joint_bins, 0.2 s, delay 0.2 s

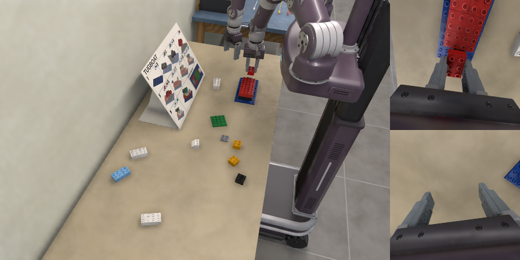R joints 26 55 28 89 -2 8 -67, 387 -351 80, -1 0 -100, -68 74 0, 85. L joints -64 64 23 65 1 29 -23, 264 -224 87, -1 1 -100, 100 7 -1, 30. Torso joints 827. Base. Camera 200 1094 954, 18 -68 -71, -96 -27 2

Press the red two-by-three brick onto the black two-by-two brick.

128 128 128 128 128 128 128 232 128 129 128 127 128 128 128 53 128 128 128 128
